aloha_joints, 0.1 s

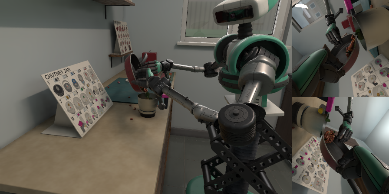R joints 22 58 -19 115 133 -29 -145, 549 -143 1005, 91 39 -16, -35 91 21, 0, tips 15 41 124, 21 53 126, 4 52 125, -12 55 122, -27 53 108. L joints 38 56 -42 120 102 -11 -116, 548 64 1002, 93 -33 -16, 30 94 -19, 0, tips 16 -41 124, 22 -52 126, 3 -52 126, -12 -53 120, -27 -58 109. Torso joints 224. Base. Camera 332 1004 1244, 16 -94 -32, -98 -17 3
[0.668, 0.986, -0.731, 2.096, 1.775, -0.201, -2.017, 0.00, 0.016, -0.041, 0.124, 0.022, -0.052, 0.126, 0.003, -0.052, 0.126, -0.012, -0.053, 0.120, -0.027, -0.058, 0.109, 0.377, 1.009, -0.331, 2.005, 2.317, -0.506, -2.532, 0.00, 0.015, 0.041, 0.124, 0.021, 0.053, 0.126, 0.004, 0.052, 0.125, -0.012, 0.055, 0.122, -0.027, 0.053, 0.108, 0.224, 0.000, 0.000, 0.000]

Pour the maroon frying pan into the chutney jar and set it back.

[0.650, 1.007, -0.730, 2.124, 1.761, -0.182, -2.023, 0.00, 0.020, -0.077, 0.102, 0.019, -0.033, 0.118, 0.004, -0.045, 0.123, -0.011, -0.051, 0.119, -0.027, -0.058, 0.109, 0.286, 0.955, -0.243, 2.036, 2.249, -0.523, -2.518, 0.00, 0.020, 0.079, 0.101, 0.019, 0.030, 0.115, 0.005, 0.043, 0.120, -0.012, 0.053, 0.121, -0.027, 0.053, 0.108, 0.225, 0.000, 0.000, 0.000]
